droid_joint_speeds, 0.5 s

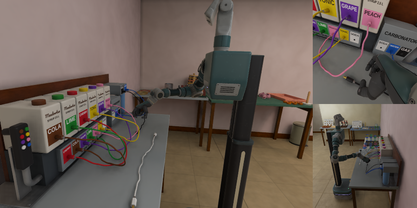R joints 7 57 -25 113 44 -46 50, 498 -208 909, 6 40 -92, 100 -9 2, 16, tips 18 25 106, 17 69 108, 6 43 74, -10 40 66, -21 39 60. Torso joints 781. Base. Camera 266 897 1290, 10 -97 -23, -99 -11 3

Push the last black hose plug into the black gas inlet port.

[-0.11, -0.13, 0.00, -0.16, -0.09, 0.15, 0.07, 0.83, 0.000, 0.000, 0.000, 0.000, 0.000, 0.000, 0.000, 0.000, 0.000, 0.000, 0.000, 0.000, 0.000, 0.000, 0.000, 0.000, 0.000, 0.000, 0.000]
